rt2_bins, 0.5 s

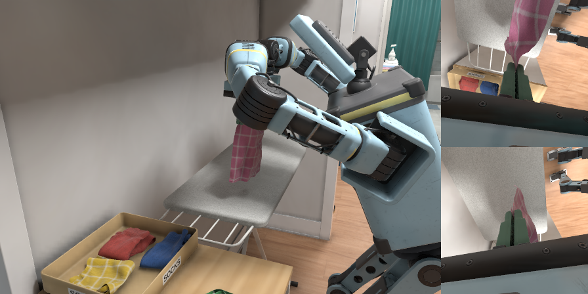R 425 -127 1172, 5 0 -100, -100 9 -5, 2. L 447 96 1179, 7 -1 -100, -99 9 -7, 2. Base. Camera 179 1155 1466, 29 -90 -33, -95 -30 -1

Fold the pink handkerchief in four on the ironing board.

0 159 125 127 127 111 128 243 160 129 130 127 111 128 255 128 128 128
